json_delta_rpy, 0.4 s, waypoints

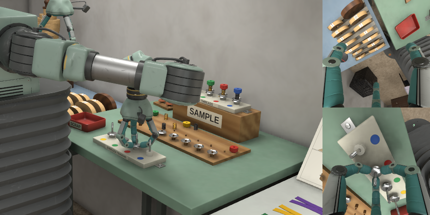R 345 -248 25, 0 0 -100, -50 87 0, 23, tips 0 -21 133, 17 9 132, -16 8 133. L 382 231 260, 0 0 -100, 0 -100 0, 142, tips 0 82 147, 71 -41 147, -71 -41 147. Base. Camera -494 -1268 559, 64 70 -30, 75 -66 4

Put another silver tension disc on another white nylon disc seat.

{"right": {"position": {"x": 0.5, "y": -0.9, "z": 17.4}, "rotation": {"roll": 0.0, "pitch": -0.1, "yaw": 0.0}, "grip": 0.25, "thumb": {"thumb_x": 0.0, "thumb_y": -6.8, "thumb_z": 0.0}, "index": {"index_x": 6.2, "index_y": 4.2, "index_z": 0.1}, "middle": {"middle_x": -7.0, "middle_y": 4.0, "middle_z": 0.1}}, "left": {"position": {"x": 0.1, "y": 0.4, "z": -0.1}, "rotation": {"roll": 0.0, "pitch": -0.1, "yaw": 0.0}}, "base": {"forward": 0.1, "left": -0.3, "turn_left": 0.0}}
